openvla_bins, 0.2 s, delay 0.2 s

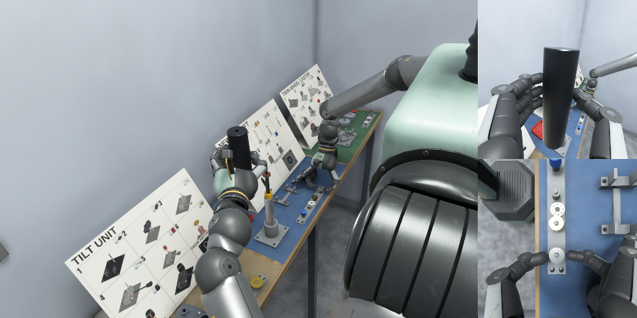R 310 117 1240, -11 97 20, -86 -20 48, 28, tips 0 -24 129, 23 101 130, 0 22 131, -23 101 131. L 2 -4 759, 7 -56 83, 99 -5 -12, 42, tips 0 31 144, 23 -28 146, 0 -29 146, -23 -29 146. Base. Camera 828, -12 -83 -54

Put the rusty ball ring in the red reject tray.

126 117 121 128 128 128 56 128 128 128 128 129 127 128 128 128 128 128 128 128 128 128 128 128 128 56 128 128 128 128 128 128 128 128 128 128 128 128 128 128 128
